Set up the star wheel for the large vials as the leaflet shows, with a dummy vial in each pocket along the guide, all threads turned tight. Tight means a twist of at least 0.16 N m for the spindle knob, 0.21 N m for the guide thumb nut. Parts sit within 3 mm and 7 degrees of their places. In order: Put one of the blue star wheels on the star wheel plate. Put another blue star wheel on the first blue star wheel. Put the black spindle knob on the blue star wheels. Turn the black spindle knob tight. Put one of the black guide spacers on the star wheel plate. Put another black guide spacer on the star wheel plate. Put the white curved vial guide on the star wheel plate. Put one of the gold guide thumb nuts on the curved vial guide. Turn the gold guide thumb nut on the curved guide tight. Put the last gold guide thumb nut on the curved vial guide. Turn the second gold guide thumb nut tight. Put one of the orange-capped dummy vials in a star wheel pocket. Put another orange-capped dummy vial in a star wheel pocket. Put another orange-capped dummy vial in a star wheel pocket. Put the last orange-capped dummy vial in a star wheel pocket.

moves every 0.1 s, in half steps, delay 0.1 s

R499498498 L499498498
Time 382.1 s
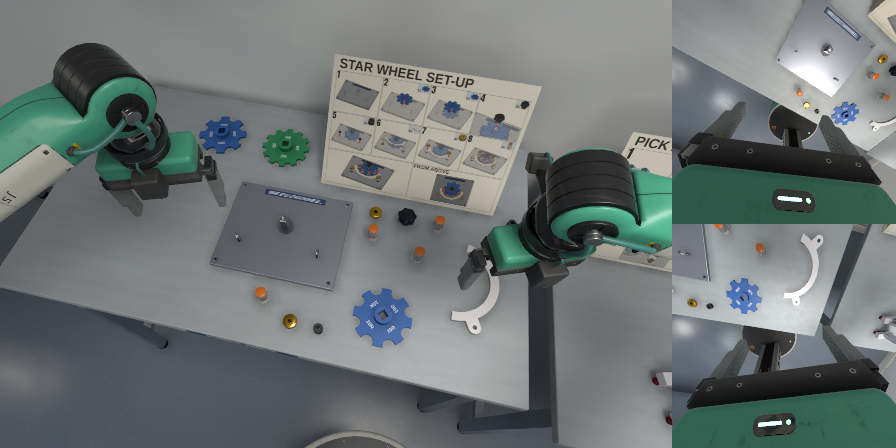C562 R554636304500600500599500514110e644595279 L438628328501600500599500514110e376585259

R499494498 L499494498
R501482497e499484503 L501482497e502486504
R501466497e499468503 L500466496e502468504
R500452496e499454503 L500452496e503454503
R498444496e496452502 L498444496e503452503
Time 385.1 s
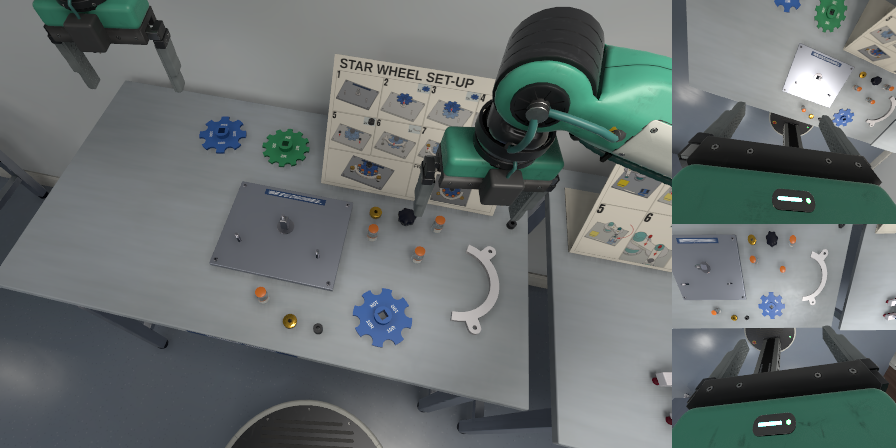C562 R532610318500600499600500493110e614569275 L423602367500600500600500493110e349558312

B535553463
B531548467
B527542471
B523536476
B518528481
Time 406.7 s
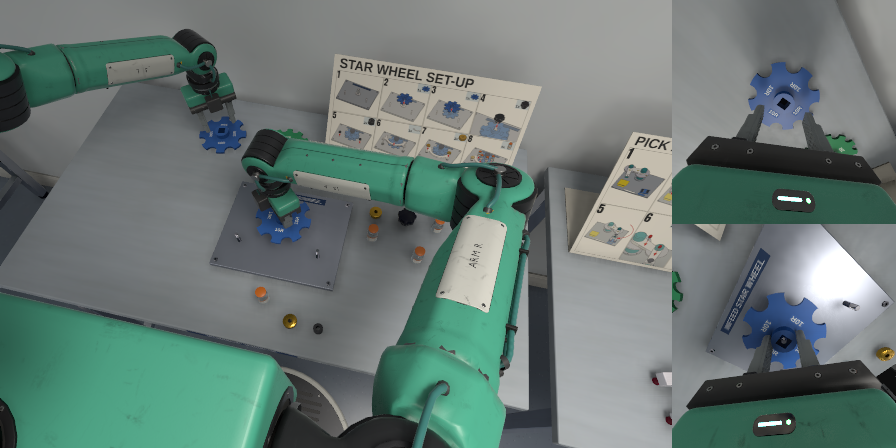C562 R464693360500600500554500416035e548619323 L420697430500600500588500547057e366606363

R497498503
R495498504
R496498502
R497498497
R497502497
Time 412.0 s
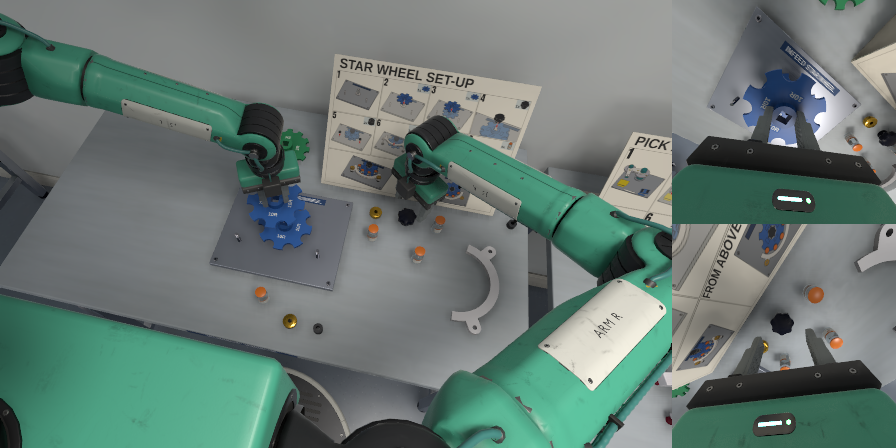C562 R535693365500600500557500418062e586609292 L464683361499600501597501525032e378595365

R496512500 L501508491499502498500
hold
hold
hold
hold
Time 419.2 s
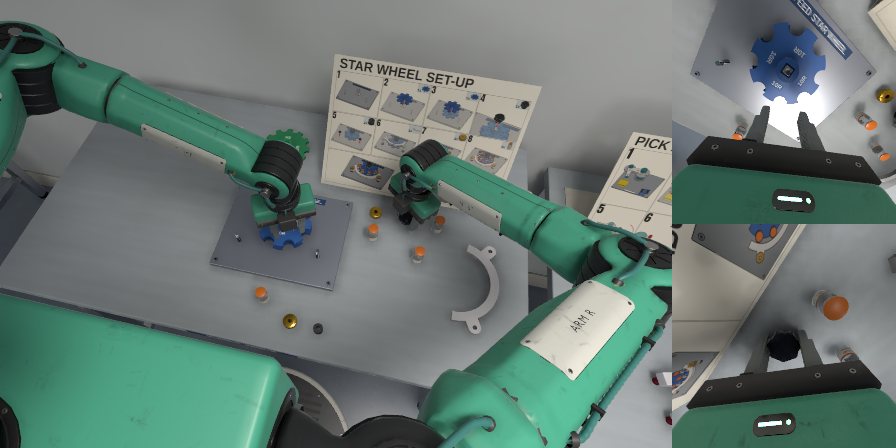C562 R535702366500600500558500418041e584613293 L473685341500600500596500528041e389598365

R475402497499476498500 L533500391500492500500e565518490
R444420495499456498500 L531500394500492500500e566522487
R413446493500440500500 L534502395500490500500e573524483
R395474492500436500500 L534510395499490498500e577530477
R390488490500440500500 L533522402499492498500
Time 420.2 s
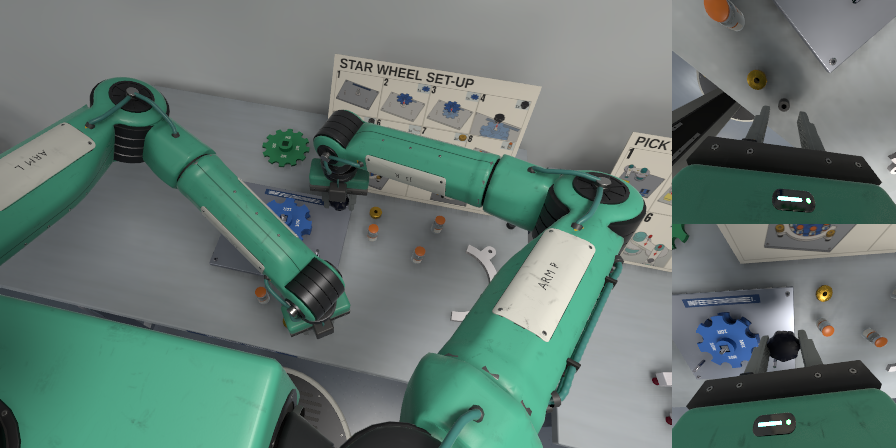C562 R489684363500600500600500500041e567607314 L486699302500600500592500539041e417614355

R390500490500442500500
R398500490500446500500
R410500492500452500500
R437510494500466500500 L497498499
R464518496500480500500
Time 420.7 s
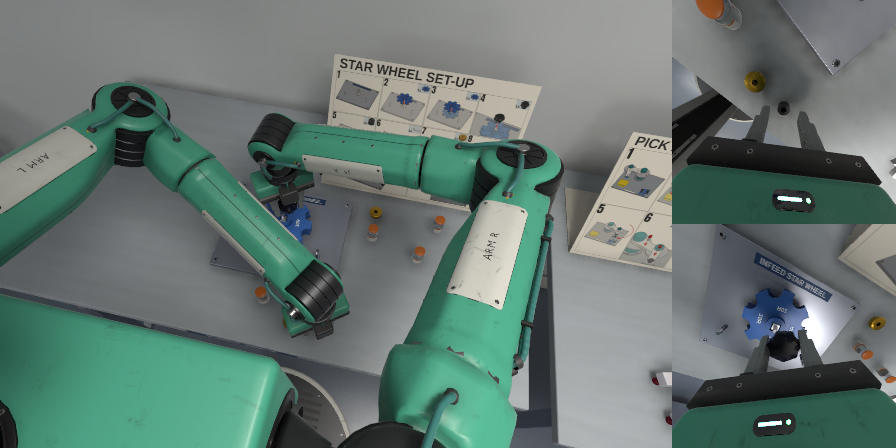C562 R465686360500600500590500544041e549609325 L486700302500600500592500539041e417615355

R486514497500490500500
hold
hold
hold
hold
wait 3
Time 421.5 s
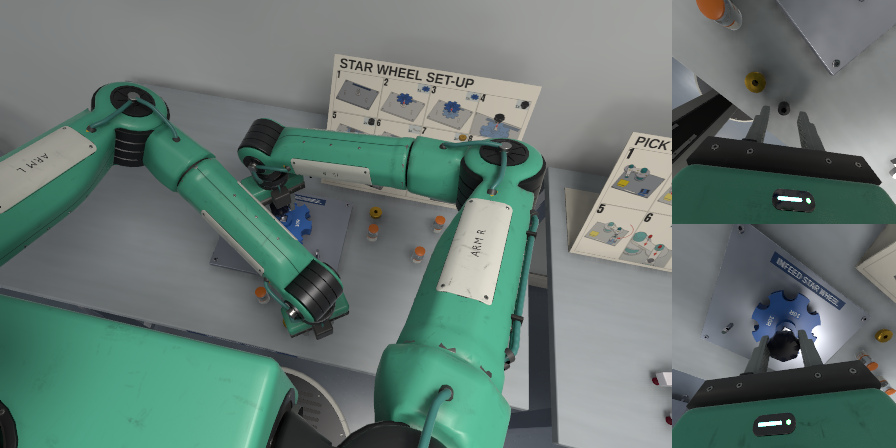C562 R464688360500600500588500548041e548610326 L486700302500600500592500539041e417615355

hold
hold
hold
R499500498
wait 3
R501508497
R505518496
R505518496
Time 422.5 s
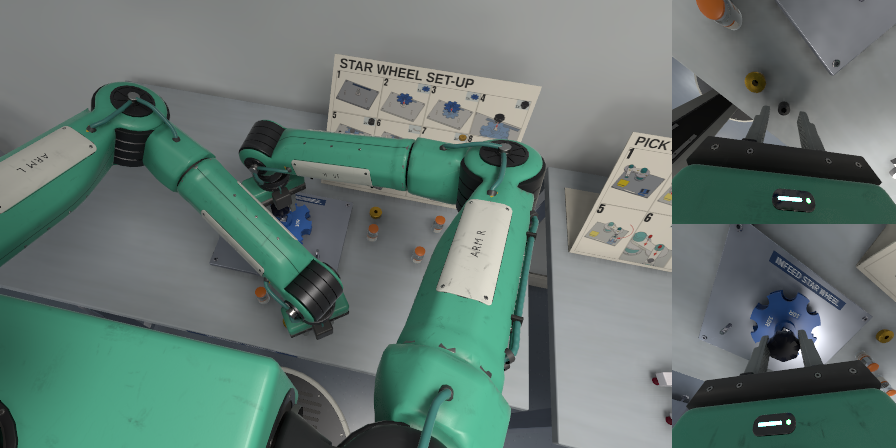C562 R464690360500600500588500548041e548611325 L486700302500600500592500539041e417615355

R501510497
R499508498
R499510498
R498510496
R499508498
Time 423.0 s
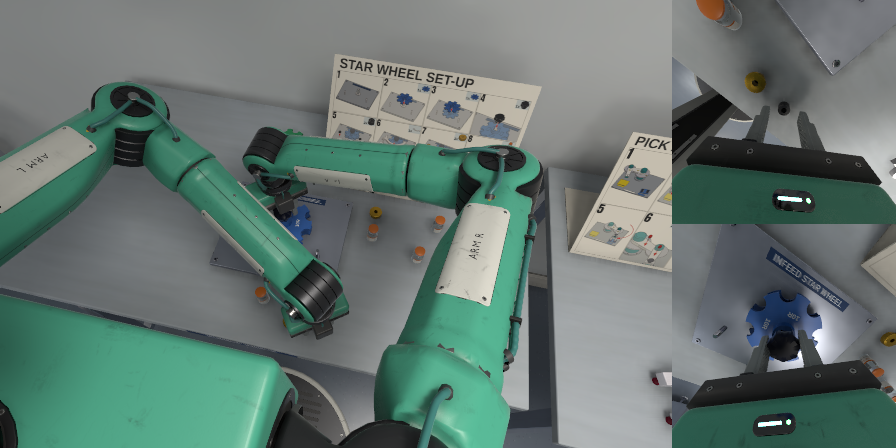C562 R464693360500600500588500548041e548612325 L486700302500600500592500539041e417615355

hold
hold
hold
R499502498500548500500
R501500497502594499500
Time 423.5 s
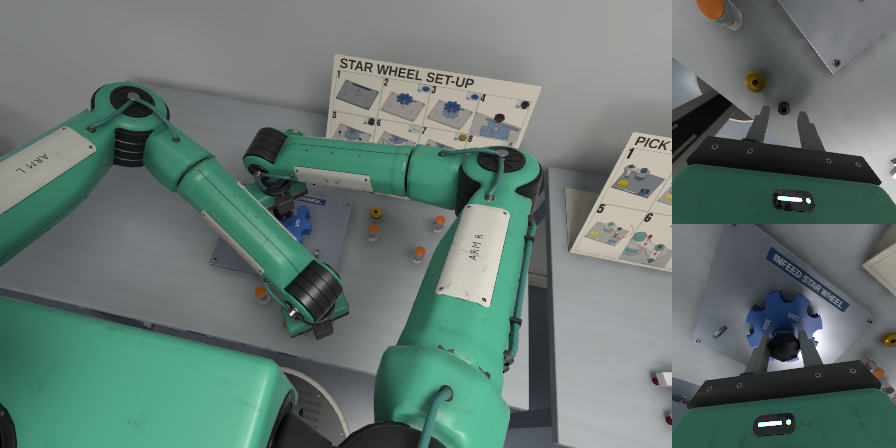C562 R464693360500600500593500537041e548613325 L486700302500600500592500539041e417615355

R501500497502614499500
R501500497502618499500
R501500497502618499500
R501500497502618499500
R501500497502618499500
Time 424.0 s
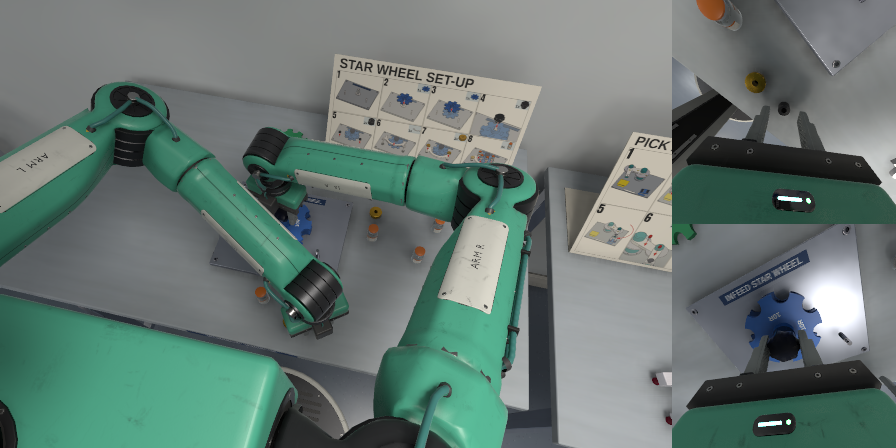C562 R465693360500600500578500437041e549620322 L486700302500600500592500539041e417615355

R501500497502618499500
R501500497502616499500
R500500496502616499500
R500500496502618499500
R500500496504618498500
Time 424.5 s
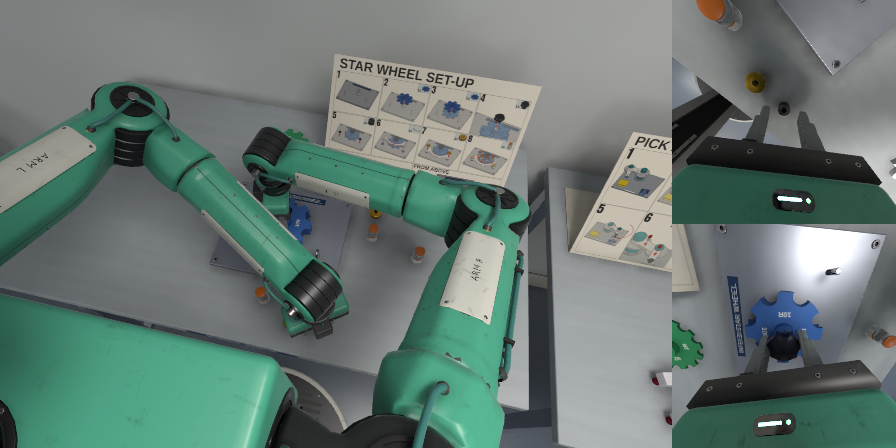C562 R465693360500600499482499402041e548628318 L486700302500600500592500539041e417615355

R500500496504616498500
R500500496504616498500
R500500496504618498500
R500500496504618498500
R500500496504618498500
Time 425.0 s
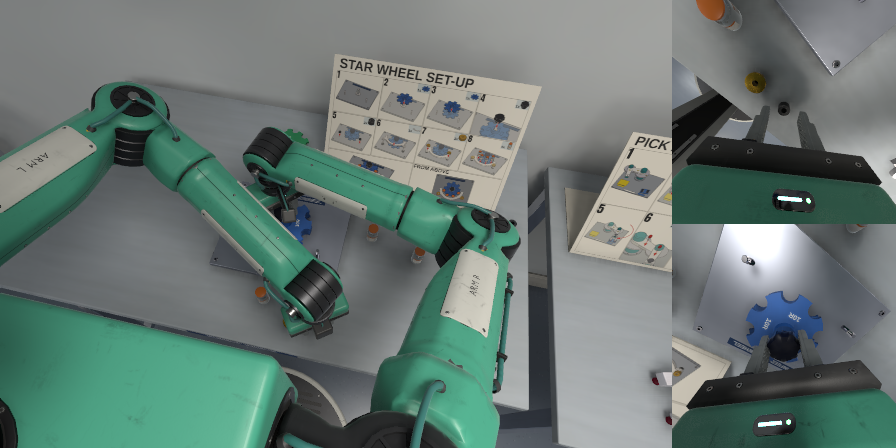C562 R465693360499600499405499468041e547638314 L486700302500600500592500539041e417615355

R500500496501616497500
R498500496501616497500
R498500496502618499500
R498500496502618499500
R498500496502616499500
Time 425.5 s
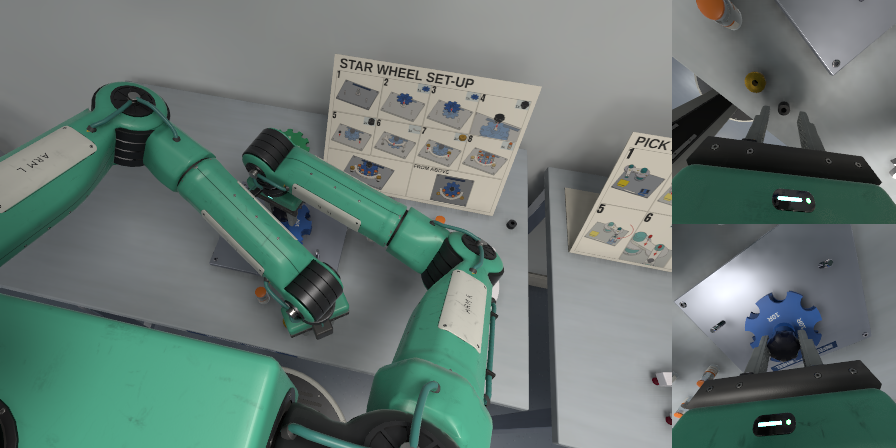C562 R465693360499600500427499568041e542648308 L486700302500600500592500539041e417615355

R498500496502616499500e481526486
R498500496502610499500e488516492
R498500496502570499500
R498500496502526499516
hold
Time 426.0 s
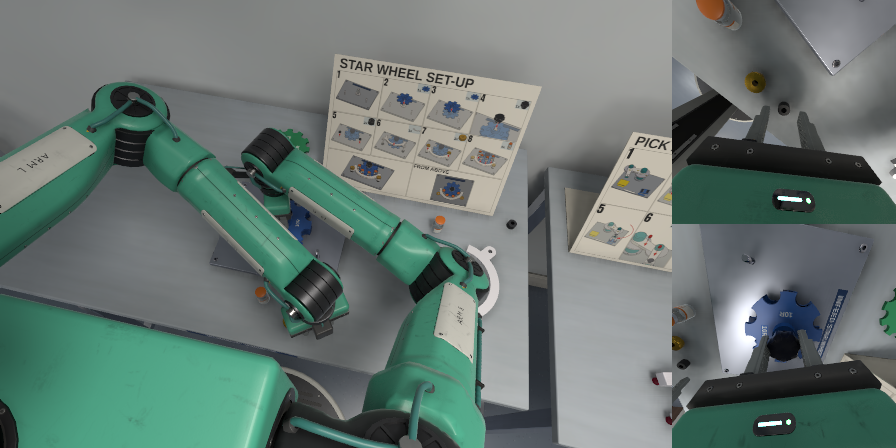C562 R465693360500600500491500600054e539653306 L486700302500600500592500539041e417615355

hold
R497498499500500500500
hold
hold
hold
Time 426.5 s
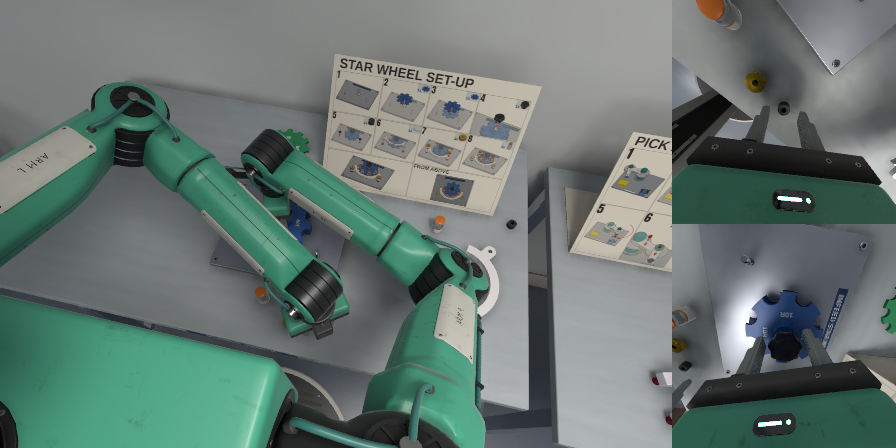C562 R464693360500600500491500600057e539653306 L486700302500600500592500539041e417615355

R500496500500454500500
R500496500500406500500
R501496502499386498500
R500498500499384498500
R497498499500384500500
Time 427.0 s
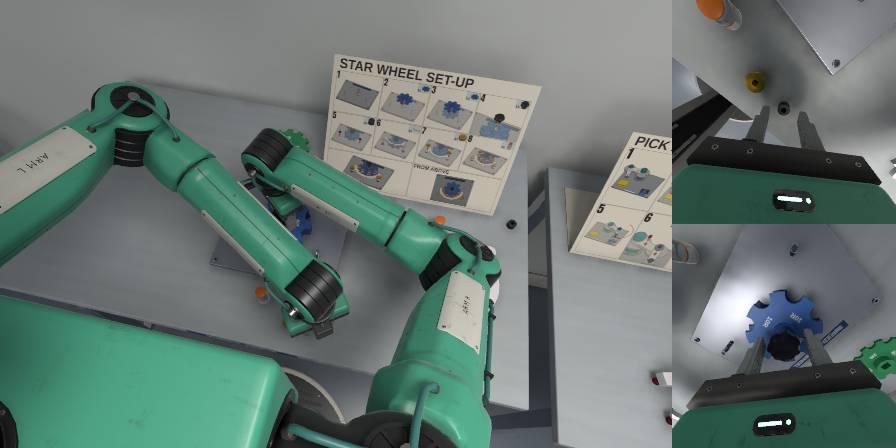C562 R465693360500600500425500566057e544644311 L486700302500600500592500539041e417615355

R497496497498382501500
R498496496497382499500
R499496498499384498500
R499498498500384500500
R499496498498384501500
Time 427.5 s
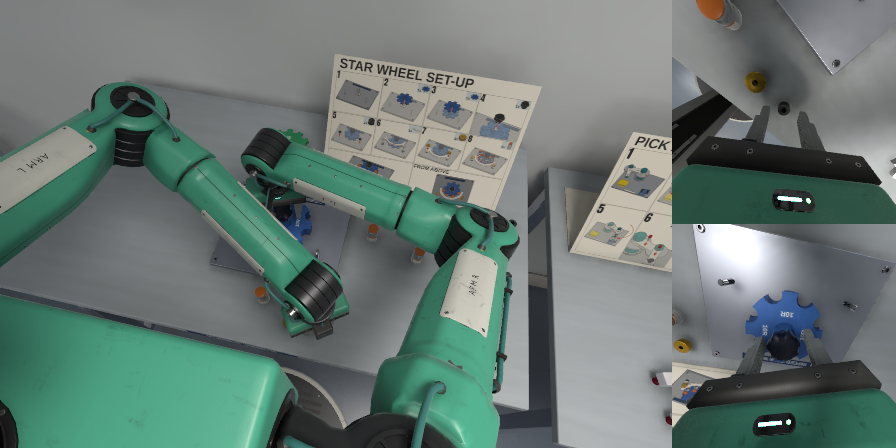C562 R464693360500600501406500465057e547634316 L486700302500600500592500539041e417615355

R498496496497384499500
R497496499499384498500
R497496499500384500500
R498496496498384501500
R499496498498384501500
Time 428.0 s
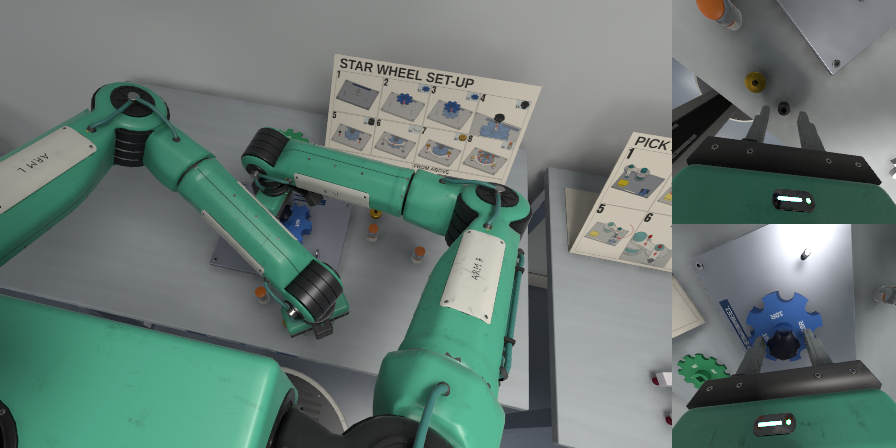C562 R465692360500600500485500401057e549624320 L486700302500600500592500539041e417615355

R499498498499382498500
R499498498499384498500
R497496497498384501500
R499496498498384501500
R499496498499382498500
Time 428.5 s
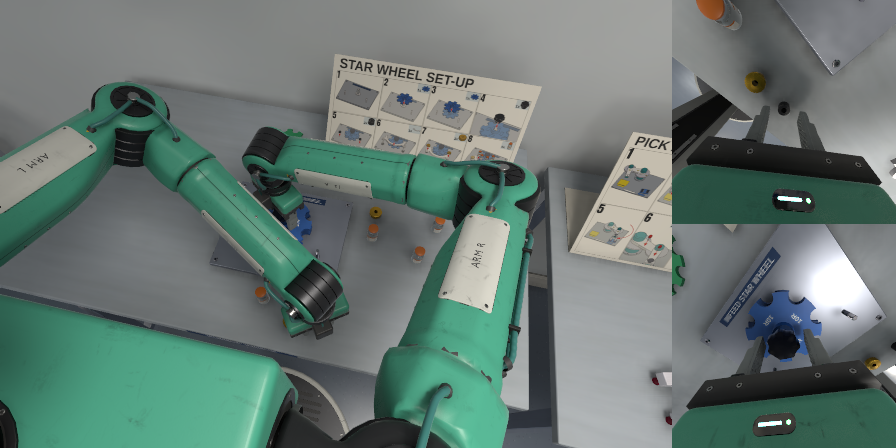C562 R465692360500600500580500440057e549616323 L486700302500600500592500539041e417615355

R499496498499384498500
R497496497500384500500
R499498498500384500500
R499498498499392498500
R499498498499430498500
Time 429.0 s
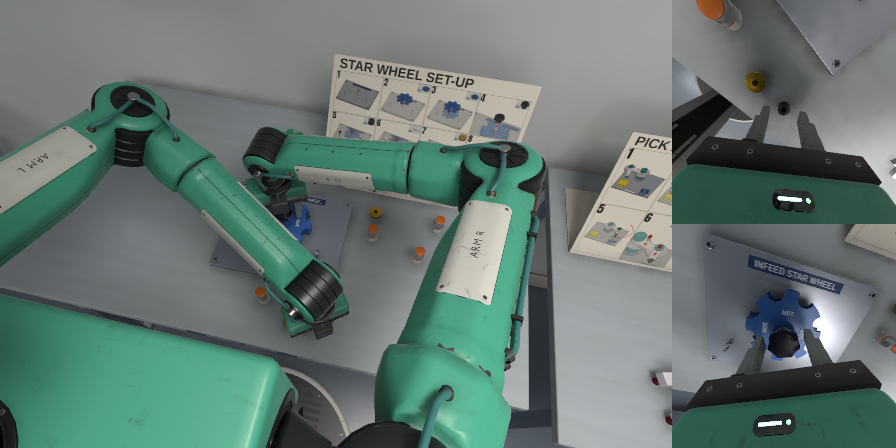C562 R465692360500600500592500540057e548609326 L486700302500600500592500539041e417615355

R499498498500474500460
R499498498500496500460
R499498498500500500460
R497498499500500500490
R497498499500502500490
R497498499500502500490
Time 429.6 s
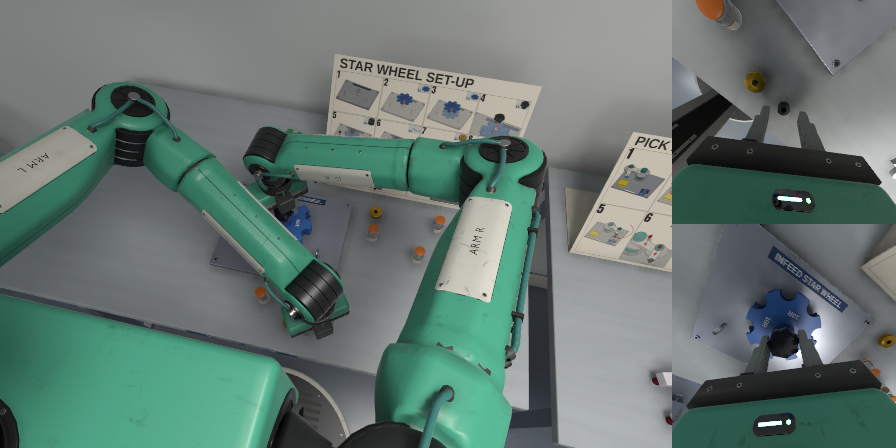C562 R465692360500600500586500551041e548609326 L486700302500600500592500539041e417615355

hold
hold
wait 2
R497498499500546500500
R497498499500594500500
R497498499501616502500
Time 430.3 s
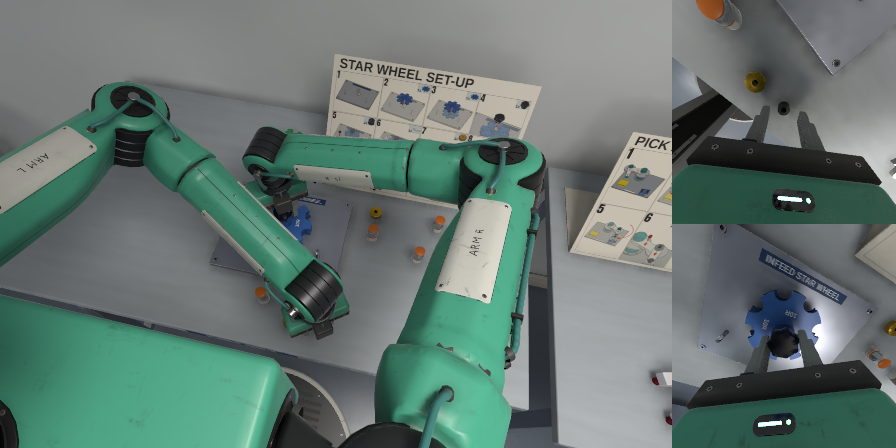C562 R465692360500600500598500520041e548611325 L486700302500600500592500539041e417615355

R497498499501618502500
R497498499501618502500
R499498498503616501500
R500498500502616499500
R500498500502616499500
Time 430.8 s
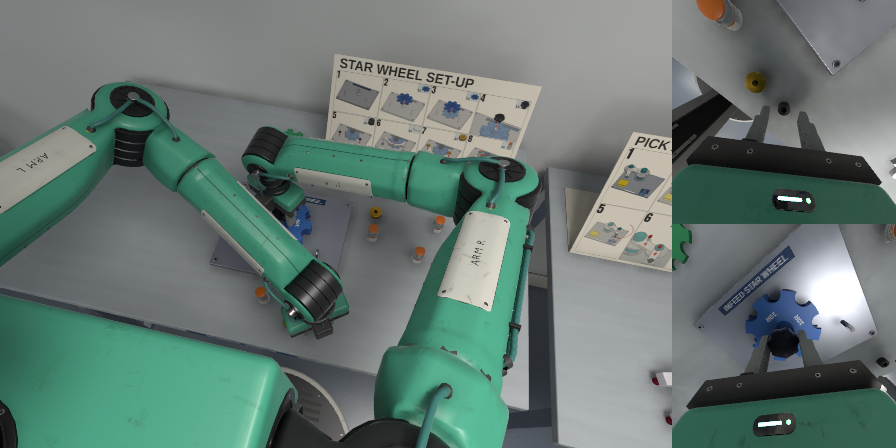C562 R464692360500600500564500423041e549618323 L486700302500600500592500539041e417615355

R500498500503616501500
R500498500503618501500
R499498498502618499500
R501498497500616500500
R501498497501616502500
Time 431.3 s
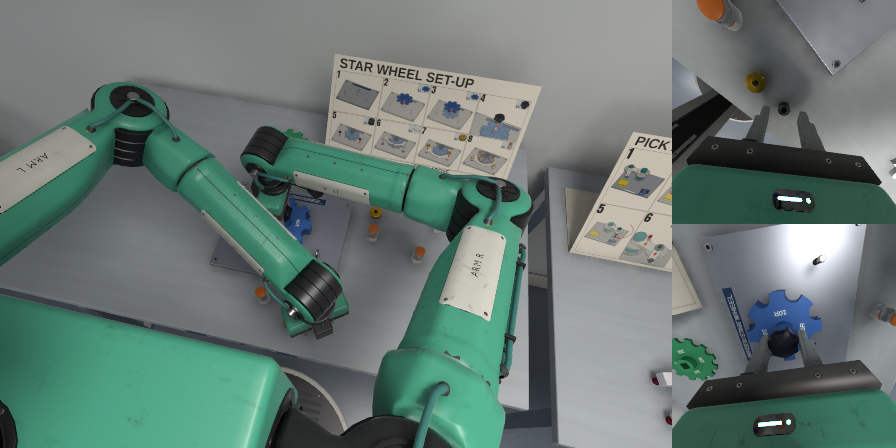C562 R464692360500600500463500407041e548626320 L486700302500600500592500539041e417615355

R501498497503616501500
R501498497502616499500
R501498497502616499500
R501498497502618499500
R500498496502618499500
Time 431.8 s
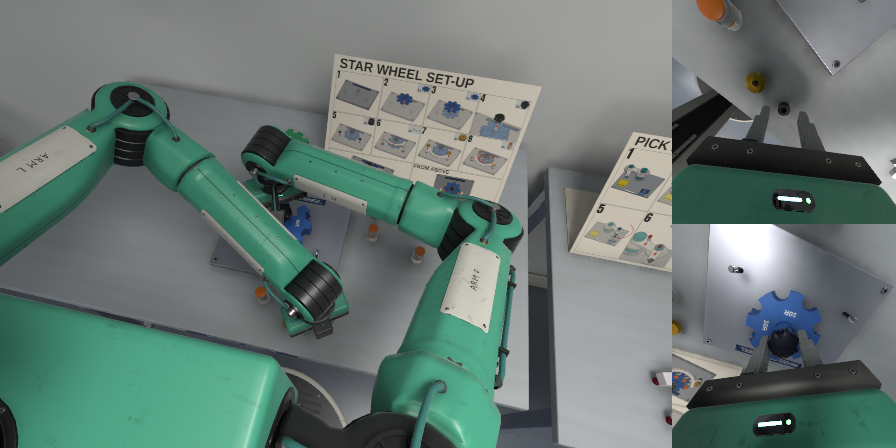C562 R464692360500600500401500489041e547635316 L486700302500600500592500539041e417615355

R498498496502616499500
R498498496502616499500e484546476
R498498496503616501500
R498498496503616501500
R498498496503616501500
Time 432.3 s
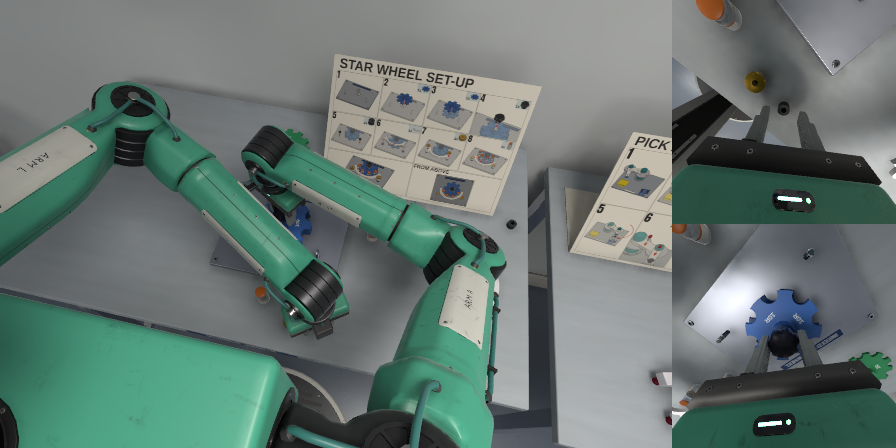C562 R465692360500600500443500582041e543646310 L486700302500600500592500539041e417615355

R497498497503610501500
R497498497503570501500
R497498497503526501517
hold
hold
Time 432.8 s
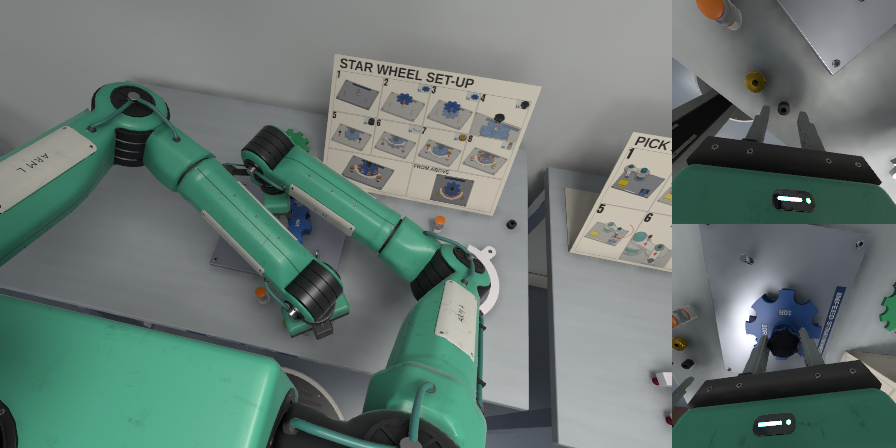C562 R465692360500600499492501600058e540651307 L486700302500600500592500539041e417615355

hold
hold
hold
R499498498500452500500
R499498498499404498500
R499498498499384498500
